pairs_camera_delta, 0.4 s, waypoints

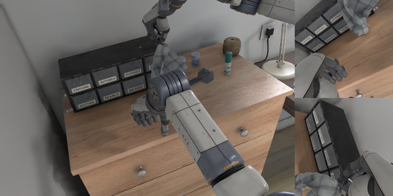R 41 -176 721, 23 64 74, -85 -23 47, 0, tips 15 44 122, 20 55 126, 4 50 124, -13 48 122, -28 50 109. L 30 73 627, 14 77 62, 47 51 -73, 40, tips 15 -19 124, 21 -74 125, 4 -74 125, -12 -75 122, -27 -77 109. Camera 558, -12 -77 -62

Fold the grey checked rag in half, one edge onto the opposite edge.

R: position x=-2 y=-7 z=-3 rotation rx=+1.1 ry=+3.0 rz=+1.7 thumb thumb_x=+3 thumb_y=+17 thumb_z=-8 index index_x=-1 index_y=-15 index_z=-6 middle middle_x=+1 middle_y=-4 middle_z=-2 ring ring_x=+0 ring_y=+0 ring_z=+0 little little_x=+0 little_y=+0 little_z=+0 | L: position x=-5 y=+0 z=-1 rotation rx=+0.0 ry=-0.1 rz=+0.1 grip=-1 thumb thumb_x=+0 thumb_y=+0 thumb_z=-1 index index_x=+0 index_y=-1 index_z=+0 middle middle_x=+0 middle_y=+0 middle_z=+0 ring ring_x=+0 ring_y=+0 ring_z=+0
